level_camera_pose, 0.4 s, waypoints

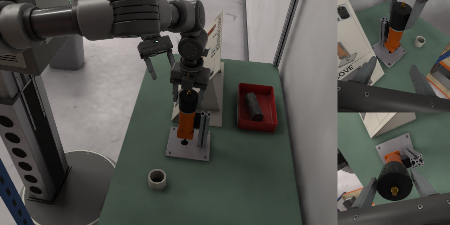R 78 712 795, 0 100 0, 96 0 -27, 70. L 2 715 936, 35 62 -70, -89 0 -45, 70. Base. Camera 1704, 2 70 72, 100 -2 0
R520678449500600500596500473070 L501679484535562430411500455070 B500500500

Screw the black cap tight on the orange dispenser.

R519678449500600500582500557070
